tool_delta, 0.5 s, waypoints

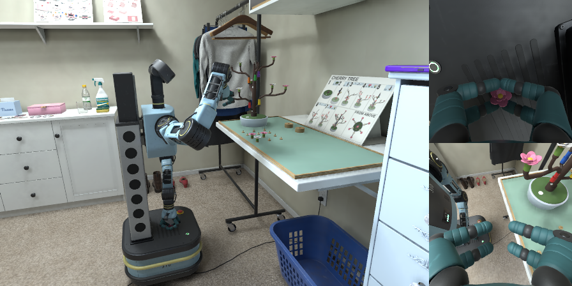R 20 190 1288, -2 71 71, 100 0 3, 21, tips 19 -18 109, 19 19 109, -19 18 109, -19 -19 109. L -282 916 1346, 0 100 -8, -100 0 5, 0, tips 19 6 109, 19 -7 108, -19 -9 109, -19 9 109. Base. Camera 1168, -1 29 96, 100 3 0

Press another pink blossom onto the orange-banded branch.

R500500500500500500501t500500500i500500500m500500500r500500500 L500500501500500500501t500500499i500501499m500503498r500497498 B500500500
